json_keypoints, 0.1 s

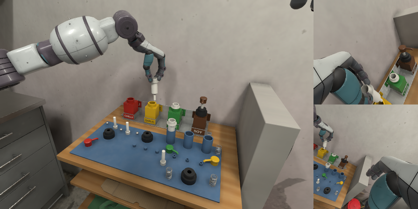R 521 -330 509, 0 0 -100, 100 0 0, 119, tips 21 -14 152, 30 130 154, 6 130 155. L 914 73 243, 4 -2 -100, -91 40 -5, 22, tips 22 -36 153, 30 -77 154, 5 -80 155. Camera 255 -270 472, 80 40 -44, 46 -89 2
{"right": {"points": [520.5, -330.0, 629.2, 451.1, -329.6, 509.2, 590.1, -329.7, 509.3], "thumb": [21.3, -13.6, 151.9], "index": [29.9, 129.6, 153.6], "middle": [5.8, 130.3, 154.5]}, "left": {"points": [909.1, 75.2, 363.1, 895.2, 81.0, 242.3, 933.2, 64.3, 244.2], "thumb": [21.7, -36.3, 153.3], "index": [30.3, -76.7, 154.3], "middle": [5.5, -79.7, 154.6]}}

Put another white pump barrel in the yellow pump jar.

{"right": {"points": [520.4, -330.6, 629.0, 450.9, -330.2, 509.0, 589.9, -330.3, 509.0], "thumb": [21.2, -13.5, 151.9], "index": [30.0, 129.5, 153.6]}, "left": {"points": [913.5, 85.0, 352.9, 906.6, 88.3, 232.4, 931.0, 77.6, 233.7], "thumb": [22.6, -48.4, 150.2], "index": [29.6, -68.8, 151.8], "middle": [6.2, -73.6, 152.3]}}
